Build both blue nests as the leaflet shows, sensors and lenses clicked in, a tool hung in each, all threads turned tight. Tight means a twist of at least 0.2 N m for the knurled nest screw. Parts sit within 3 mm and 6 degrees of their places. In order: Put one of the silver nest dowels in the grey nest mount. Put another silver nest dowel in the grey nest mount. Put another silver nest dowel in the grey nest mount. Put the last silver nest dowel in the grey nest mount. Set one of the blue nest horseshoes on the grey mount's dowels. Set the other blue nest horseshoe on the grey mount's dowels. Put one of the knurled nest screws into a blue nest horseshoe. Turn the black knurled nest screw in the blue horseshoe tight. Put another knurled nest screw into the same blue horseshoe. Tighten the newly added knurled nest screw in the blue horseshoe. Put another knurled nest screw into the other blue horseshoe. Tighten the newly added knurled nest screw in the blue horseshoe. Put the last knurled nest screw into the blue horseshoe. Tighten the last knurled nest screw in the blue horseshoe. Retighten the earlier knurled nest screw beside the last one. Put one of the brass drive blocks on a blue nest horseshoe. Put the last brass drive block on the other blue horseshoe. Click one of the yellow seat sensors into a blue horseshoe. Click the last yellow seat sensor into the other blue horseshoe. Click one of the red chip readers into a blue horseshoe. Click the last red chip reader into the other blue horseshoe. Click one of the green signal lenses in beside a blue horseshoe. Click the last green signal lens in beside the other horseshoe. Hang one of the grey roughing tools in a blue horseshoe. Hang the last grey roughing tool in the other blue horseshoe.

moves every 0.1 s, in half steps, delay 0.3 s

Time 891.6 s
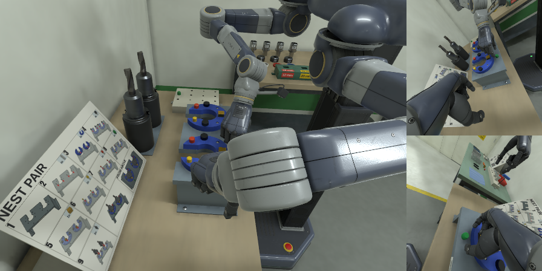C539 R529614385500600500463500407028t515518625i515576625m506544574r490540566l478539559e510548485 L511590316500600500529500404034t515487624i515420625m506456574r490460566l479461559e589543306

R464500601500494500500e530484613
R462500600500494500500e540482605
R462500600501494499500
R461500601501494499500
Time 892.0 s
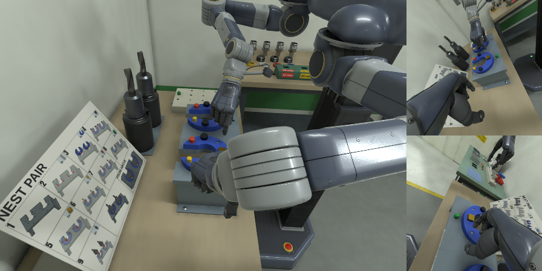C539 R520611406499600500467499405028t515518625i515576625m506544574r490540566l478539559e514544510 L511590316500600500529500404034t515487624i515420625m506456574r490460566l479461559e589542306

R461500601500494500500
R461500601500494500500e564502578
R461500601500494500500
R462500600500494500500
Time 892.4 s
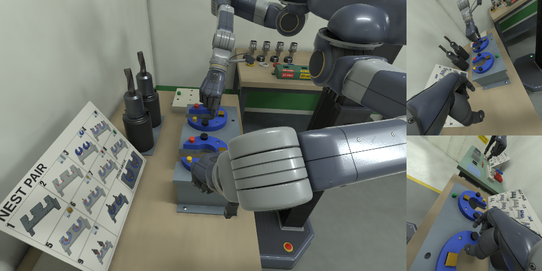C539 R511612428500600500471500404028t515518625i515576625m506544574r490540566l478539559e526543532 L511590316500600500529500404034t515487624i515420625m506456574r490460566l479461559e589543306

R462500600503494500500
R461498601503492500500e554526539
R461500601500492500500e550522532
R461500601500494500500
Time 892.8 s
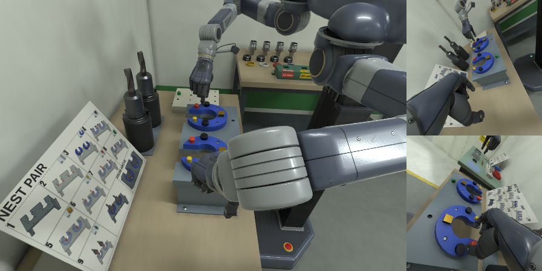C539 R502611450500600499475499403028t515518625i515576625m506544574r490540566l478539559e541548546 L511590316500600500529500404034t515487624i515420625m506456574r490460566l479461559e589542306

R461498601501494501500
R461500601501494501500e526516511
R462500600501494499500e514508505
R462500600501494499500e504506501
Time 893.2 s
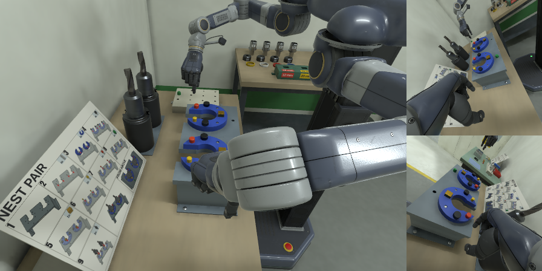C539 R493611472500600499480499402028t515518625i515576625m506544574r490540566l478539559e552553552 L511590316500600500529500404034t515487624i515420625m506456574r490460566l479461559e589543306

R462504600501494501500e499510499
R462510600501494501500e489506495
R464524595500494500500
R465542588500492500500
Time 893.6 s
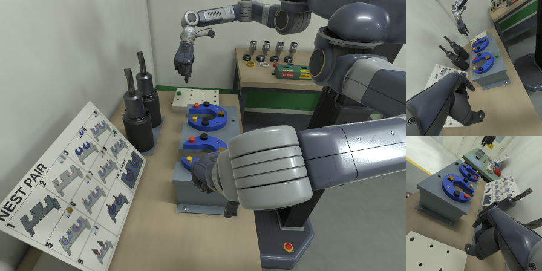C539 R485612492500600499484499401028t515518625i515576625m506544574r490540566l478539559e554555553 L511590316500600500529500404034t515487624i515420625m506456574r490460566l479461559e589543306

R472562575503492500500
R477582558503492500500e461534471
R484592540501492501500e461538468
R492592523501494501500e471538469
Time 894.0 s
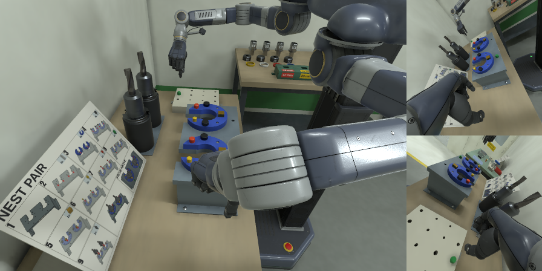C539 R475619515500600499490499401028t515518625i515576625m506544574r490540566l478539559e549561549 L511590316500600500529500404034t515487624i515420625m506456574r490460566l479461559e589543306

R499576510
R501550504501498501500
R504526501
R503510500
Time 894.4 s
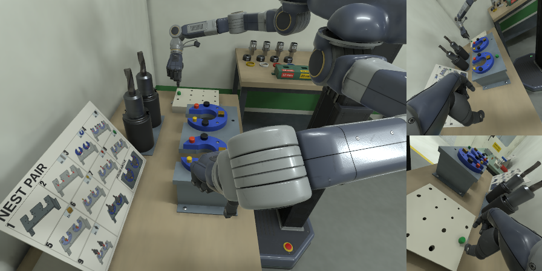C539 R472639522500600499495499400028t515518625i515576625m506544574r490540566l478539559e542569543 L511590316500600500529500404034t515487624i515420625m506456574r490460566l479461559e589543306

hold
hold
hold
hold
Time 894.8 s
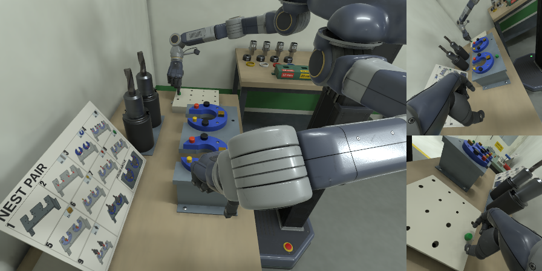C539 R472644523500600499496499400028t515518625i515576625m506544574r490540566l478539559e542571542 L511590316500600500529500404034t515487624i515420625m506456574r490460566l479461559e589543306

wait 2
R500506500t500506500i500495500
R500512500
R499516499
R499516499t500505500i500495500
Rt500505500
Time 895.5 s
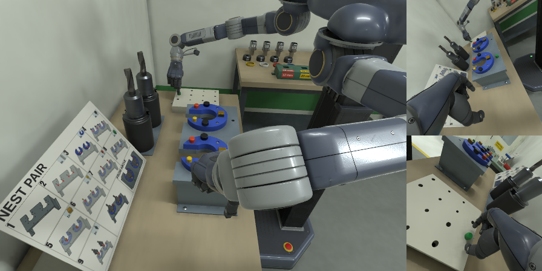C539 R472646523500600500495500400022t515522625i516573625m506544574r490540566l478539559e541572541 L511590316500600500529500404034t515487624i515420625m506456574r490460566l479461559e589543306

Rt500505500i500495500
Rt500506500i500495500
Rt500505500i500495500
Rt500505500i500495500
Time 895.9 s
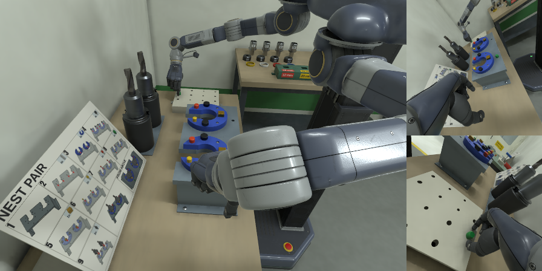C539 R471648522500600500496500400014t515527625i516568626m506544574r490540566l478539559e540573540 L511590316500600500529500404034t515487624i515420625m506456574r490460566l479461559e589543306

Rt500506500i500495500
Rt500503499i500498499
Rt500508497i500493497m500500499r500500499l500500499
Rt501514495i502487496m500500497r500500497l501500497
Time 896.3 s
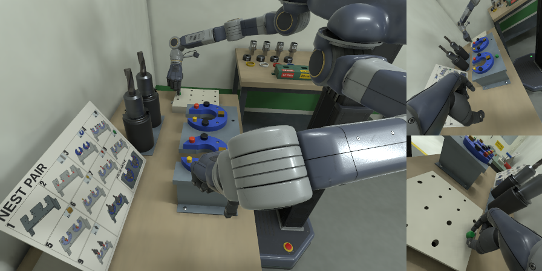C539 R471648522500600500495500400007t515532625i516563626m506544574r490540566l478539559e540573540 L511590316500600500529500404034t515487624i515420625m506456574r490460566l479461559e589543306

Rt501517494i502484495
Rm500500497r500500497
Rm500500497r500500497l501500498
Rm500500497l500500498
Rm500500497r500500497l500500498
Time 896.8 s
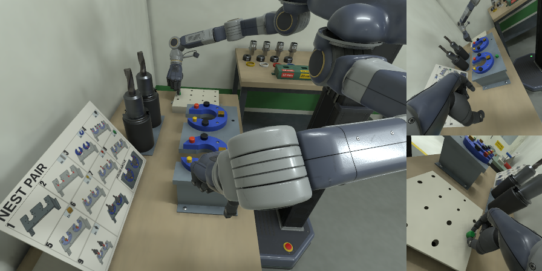C539 R471648522500600500495500400005t515533624i515562625m506544572r490540563l479539557e540573540 L511590316500600500529500404034t515487624i515420625m506456574r490460566l479461559e589543306

Rm500500497r500500497l500500498
R503488500
R503472500m500500497r500501498l500501498
R503446497
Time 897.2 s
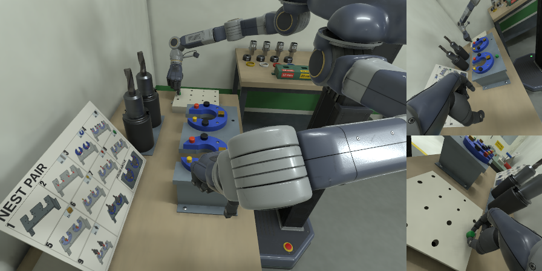C539 R471648522500600500495500400005t515533624i515562625m507544568r490540559l479540554e540573540 L511590316500600500529500404034t515487624i515420625m506456574r490460566l479461559e589543306

R506424494500498500500m500500497r500501498l500501498e509458522
R511410488501496499500
R518406478500496500500
R528412463500496500500t501515495m500501499r499502499l500501499e527458526
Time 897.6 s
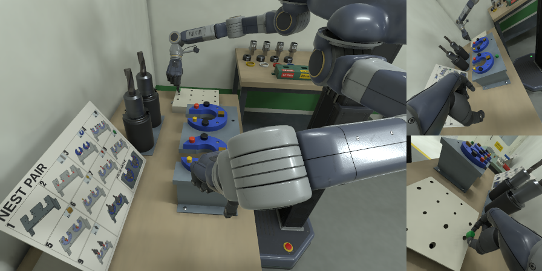C539 R472637522500600500496500400005t515533624i515562625m507544565r490541557l478541552e543568544 L511590316500600500529500404034t515487624i515420625m506456574r490460566l479461559e589543306

R539422448499494499500e527462524
R547440437499494499500e529476519
R552456428e530480518
R557472421499496499500
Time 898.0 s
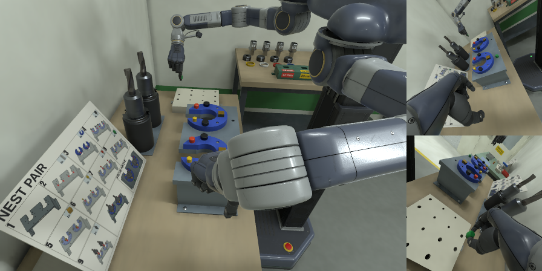C539 R477618514500600500500500400006t515533624i515562625m507545563r490542556l478542551e549558550 L511590316500600500529500404034t515487624i515420625m506456574r490460566l479461559e589543306

R558484420499496499500
R558492417500496500500e516500507
R558498417e506494503
R558500417497496500500e501494501
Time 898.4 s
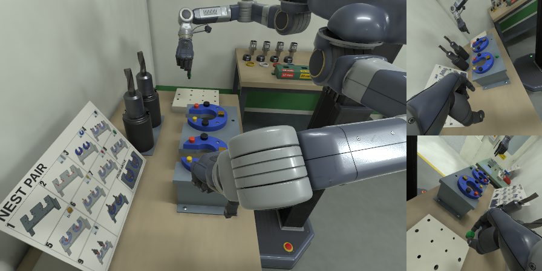C539 R489611497500600501503501400006t515533624i515562625m507545563r490543556l478542551e555555553 L511590316500600500529500404034t515487624i515420625m506456574r490460566l479461559e589543306

R561498417497496500500
R559500418
R558500417500496500500e477492492
R558498417e467490485
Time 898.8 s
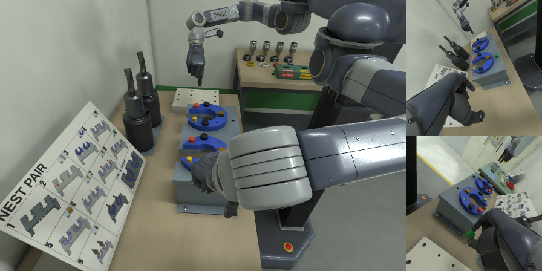C539 R502610478500600500506500400006t515533624i515562625m507545563r490543556l478542551e555554554 L511590316500600500529500404034t515487624i515420625m506456574r490460566l479461559e589543306

R559498418500496500500e463492481
R561500417497496500500e457486478
R559500418
R559498418499498501500
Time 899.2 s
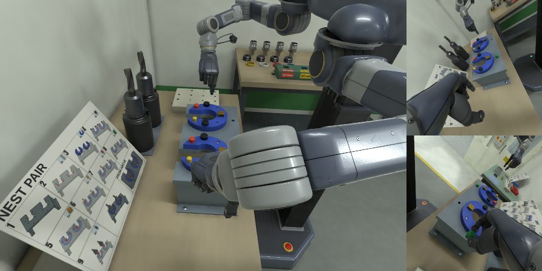C539 R515610459500600501508501400006t515533624i515562625m507545563r490543556l478542551e549552551 L511590316500600500529500404034t515487624i515420625m506456574r490460566l479461559e589542306

R558502420500496500500
R548520433499496499500
R536536451e454508456 Le496500499
R521538476499498501500
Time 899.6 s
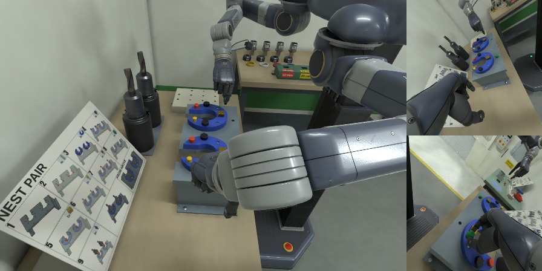C539 R527611443500600501511501401006t515533624i515562625m507545563r490543556l478542551e539549545 L511590316500600500529500404034t515487624i515420625m506456574r490460566l479461559e589543306

R508530494
R503516503
hold
hold
